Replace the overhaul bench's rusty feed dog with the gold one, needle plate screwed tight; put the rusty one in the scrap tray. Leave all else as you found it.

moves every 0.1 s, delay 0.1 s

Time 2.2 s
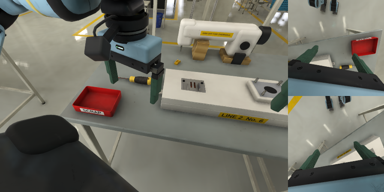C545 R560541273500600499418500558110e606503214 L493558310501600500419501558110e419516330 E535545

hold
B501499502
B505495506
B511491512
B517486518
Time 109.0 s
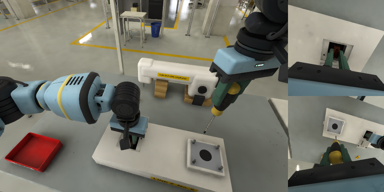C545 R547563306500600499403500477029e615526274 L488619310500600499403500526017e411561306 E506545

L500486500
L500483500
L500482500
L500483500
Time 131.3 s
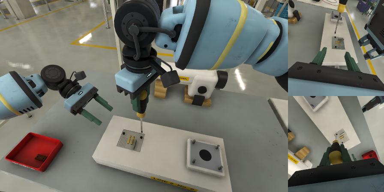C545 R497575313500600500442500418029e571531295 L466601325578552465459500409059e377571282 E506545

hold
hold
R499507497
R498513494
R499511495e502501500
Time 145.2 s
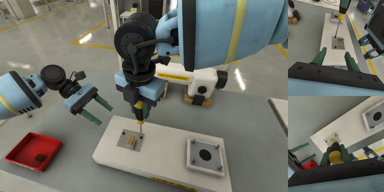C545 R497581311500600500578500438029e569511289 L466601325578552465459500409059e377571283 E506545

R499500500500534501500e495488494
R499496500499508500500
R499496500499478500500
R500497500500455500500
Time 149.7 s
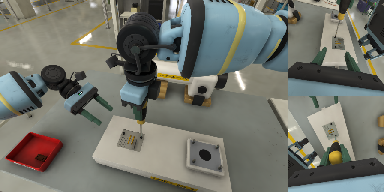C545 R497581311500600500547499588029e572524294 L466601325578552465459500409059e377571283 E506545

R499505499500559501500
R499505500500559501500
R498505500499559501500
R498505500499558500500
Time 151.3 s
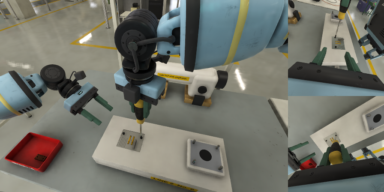C545 R497580311500600500592500460029e571516291 L466601324578552465459500409059e376571282 E506545

R501500500500443500500
R501500500500442499500e503510503
R501500500500442499500
R500500501500442500500
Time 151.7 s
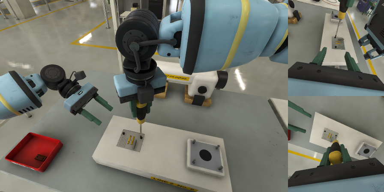C545 R497580311500600500589500546029e572521293 L466601324578552465459500409059e376571282 E506545

R500500501500442500500
R500500501500443500500
R500500501501442500500
R500500500501442500500e499507502
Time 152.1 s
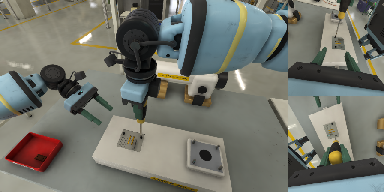C545 R497580311500600500522500598029e573527294 L466601324578552465459500409059e377571282 E506545

R500501500500442499500
R500500501500442499500
R500500501500442499500
R499500500500442500500
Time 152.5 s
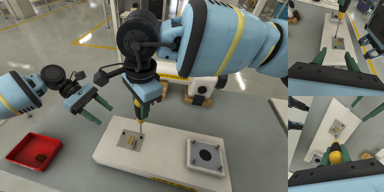C545 R497580311500600500439500579029e573530295 L466601325578552465459500409059e377571283 E506545

R499500499500442500500
R499500500500442500500
R499500500501442499500e498503501
R499500500500446499500
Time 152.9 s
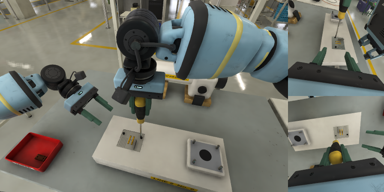C545 R497580311500600500400500504029e572534296 L466601325578552465459500409059e377571283 E506545

R500500500500466500500
R500500500500487500500
hold
hold
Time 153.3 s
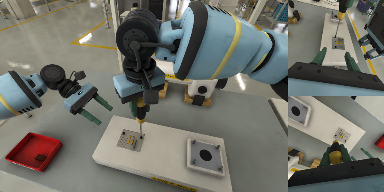C545 R497580311500600500412500453029e572535296 L466600324578552465459500409059e377571282 E506545

R500504500
R500508500500504500500
R500506500500525500500
R500505500500547500500
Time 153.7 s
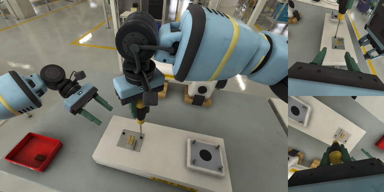C545 R496581311500600500411500455029e572536296 L466600324578552465459500409059e377571282 E506545

R501505500499556501500
R501505500499558501500e501495499
R500505500499558501500e502492498
R500505500499558500500
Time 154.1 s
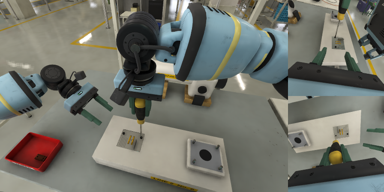C545 R497581312500600500405500530029e572533296 L466601325578552465459500409059e377571283 E506545

R500505499500559501500
R500505499500559501500
R500505499499559501500
R500505500499559501500
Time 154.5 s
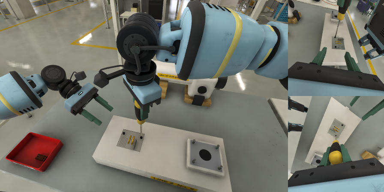C545 R497581312500600500462500592029e572530295 L466601325578552465459500409059e377571283 E506545

R500505499499559501500e501491498
R499505499500559501500
R499505499500558501500
R499505500499558501500
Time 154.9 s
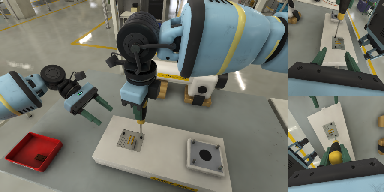C545 R497581311500600500547500588029e572526294 L466601324578552465459500409059e376571283 E506545

R499505500499559501500
R499505500500559501500e499490497
R498505499500559501500e499488496
R498505500500559501500e498488496
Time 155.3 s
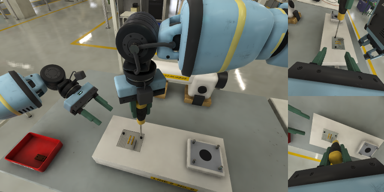C545 R497581311500600500598500520029e572522293 L466601324578552465459500409059e376571283 E506545

R498505500499559501500e497488496
R499505501499558501500
R499505500500558501500
R499504500500555501500
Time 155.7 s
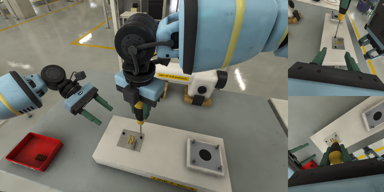C545 R497582311500600500578500438029e570516291 L466601325578552465459500409059e377571283 E506545

R499500501500535501500
R499496501499509500500
R500495500499478500500
R500497499500454500500
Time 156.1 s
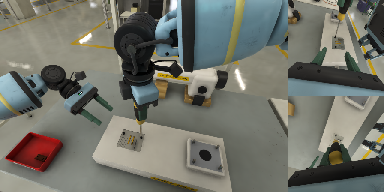C545 R496581311500600500538500408029e569513290 L466601325578552465459500409059e377571282 E506545

R501500500501445500500
R501500500501443500500
R501500500500442500500
R500500500500442499500
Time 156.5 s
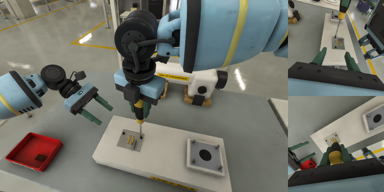C545 R497580311500600500592500461029e571518292 L466601325578552465459500409059e377571283 E506545

R500501500500443499500
R501501500500442500500e502510503
R501500501500442500500
R501500501501442500500
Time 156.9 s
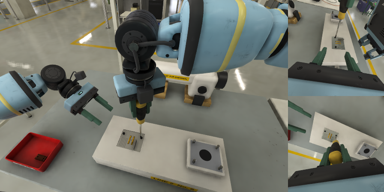C545 R497580311500600500589500545029e572523293 L466601325578552465459500409059e377571283 E506545

R500500500501442500500
R500500500500442499500
R500500501500442499500
R500500501500442500500
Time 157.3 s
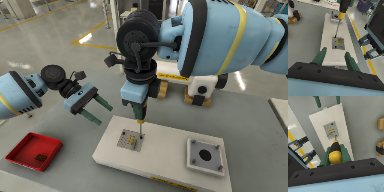C545 R497580311500600500522500598029e573528295 L466601325578552465459500409059e377571283 E506545

R500500501500442500500
R500500501500442500500e500505501
R499500500500442499500
R499500500500442499500
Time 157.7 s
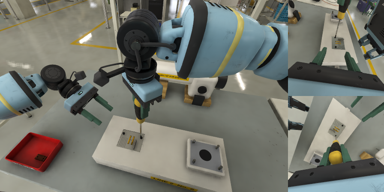C545 R497580312500600500439500579029e573532295 L466601325578552465459500409059e377571282 E506545

R499501500500442500500
R500500500500442500500
R500500499501442500500
R499500499501446500500
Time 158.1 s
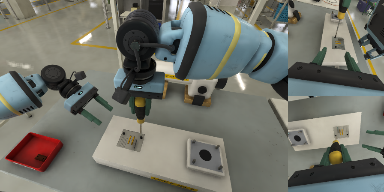C545 R497580312500600500400500503029e572535296 L466601325578552465459500409059e377571283 E506545

R499500500500466499500
R500500500500488499500
R500500500500498500500
hold
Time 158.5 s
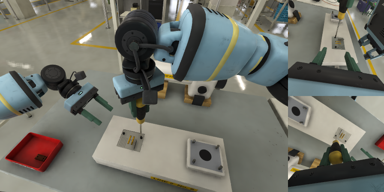C545 R496580311500600500412500453029e571537296 L466601325578552465459500409059e377571282 E506545

hold
R500504500
R499508500500504500500
R500506500500524500500
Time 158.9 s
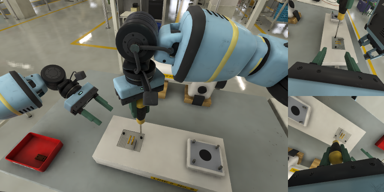C545 R496581312500600500411500454029e572537297 L466601325578552465459500409059e377571283 E506545

R500505501499546500500
R501505501499557501500e502495499
R501505500499558501500e502493499
R500505500499559501500
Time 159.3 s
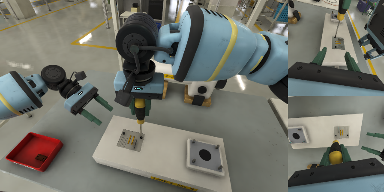C545 R497582312500600500402500519029e572536296 L466601325578552465459500409059e377571283 E506545

R500505500499559500500
R500505500499558500500
R500505500499559501500
R500505499500559501500
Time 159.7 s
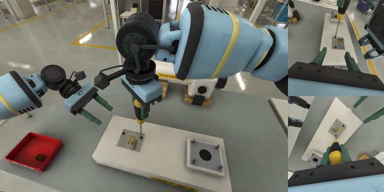C545 R497581312500600499452501588029e572533296 L466601325578552465459500409059e377571283 E506545

R500505499500559501500e502492498
R500505499499558501500e502491498
R500505500499559501500
R499505499499559501500
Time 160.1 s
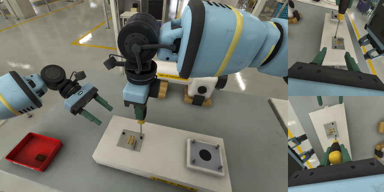C545 R497581312500600499537501593029e573529295 L466601324578552465459500409059e377571283 E506545

R499505499499559501500
R499505499500559501500
R499505499499559501500e499489497
R499505500499559501500
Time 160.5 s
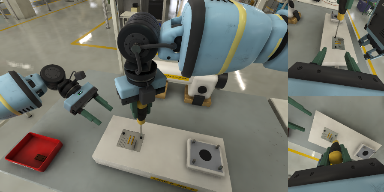C545 R497581311500600500595501531029e573525294 L466600324578552465459500409059e376571283 E506545

R498505500499558501500
R498505500499559500500
R498505500500559501500
R498505500500559501500
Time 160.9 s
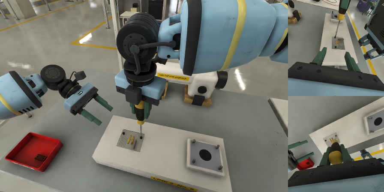C545 R497581311500600500584500446029e572520292 L466601325578552465459500409059e377571283 E506545

R499504500499555501500e496487496
R499500501499534501500
R499496501499508500500
R499495500500478500500
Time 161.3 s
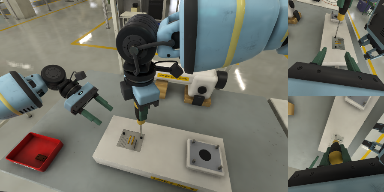C545 R497582311500600500538500407029e571515291 L466601325578552465459500409059e377571283 E506545

R500497499501455500500
R501500500501445500500
R501500500500442500500
R500500500500442500500
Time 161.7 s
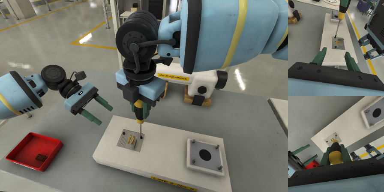C545 R497581311499600500587501450029e572519292 L466601325578552465459500409059e377571283 E506545

R500500500501442500500
R501500500501442500500
R501500500501442499500
R501500501501442500500
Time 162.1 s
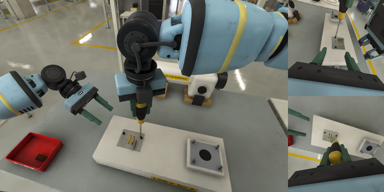C545 R497581311499600500594501535029e573524294 L466601325578552465459500409059e377571283 E506545

R501501501500442500500
R500500501500442500500
R500500501501442500500
R500500500501442500500
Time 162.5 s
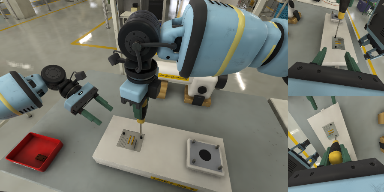C545 R497580312499600500532501595029e573529295 L466601325578552465459500409059e377571283 E506545

R500500500501442499500
R500500501500442499500
R500501501500442500500e500504501
R499500500500442500500
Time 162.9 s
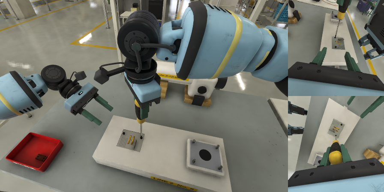C545 R497581312500600499448500585029e573533296 L466601325578552465459500409059e377571283 E506545

R499499500501442500500
R499499500501441500500
R500501500500442499500
R499501500500442499500
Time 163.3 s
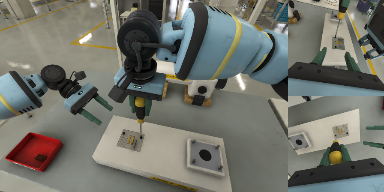C545 R497580312499600500401500514029e572535296 L466601325578552465459500409059e377571283 E506545

R499500500500446500500
R500500499500466500500
R500500500500488500500
hold
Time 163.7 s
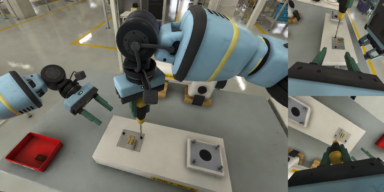C545 R497580312500600499411500454029e572538297 L466601325578552465459500409059e377571282 E506545

hold
R500504500
R500507500500504500500
R501506500500524500500
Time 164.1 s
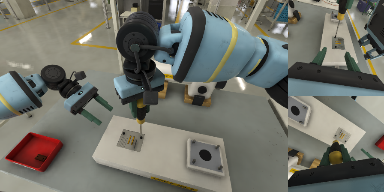C545 R497581312500600499411500454029e572538297 L466601325578552465459500409059e377571283 E506545

R501504500500546501500
R501504500500556501500
R501504500499559500500e502494499
R500504500499559500500e502493499
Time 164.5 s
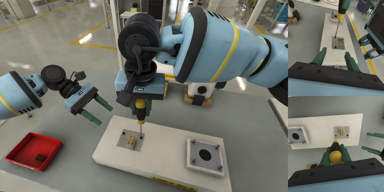C545 R497582312499600500402499519029e572537297 L466601325578552465459500409059e377571283 E506545

R500504499500559500500e502495499
R500504499500558501500e502496499
R501504499500559501500e502495499
R500504499499559501500e501495499
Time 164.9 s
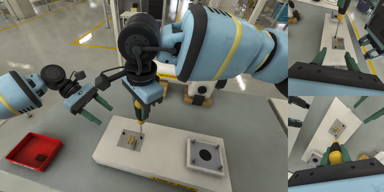C545 R497582311500600501452499588029e573534296 L466601325578552465459500409059e377571283 E506545

R500504499499556501500e501495499
R499504499499545501500e501496499
R499504499500533501500
R499504499500527501500
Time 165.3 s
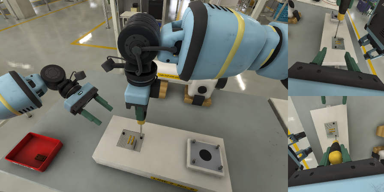C545 R497581311500600501524499597029e573531295 L466601324578552465459500409059e376571283 E506545

R499504500499526501500
R499504500499526501500
R499504500500526501500
R499504499500526501500
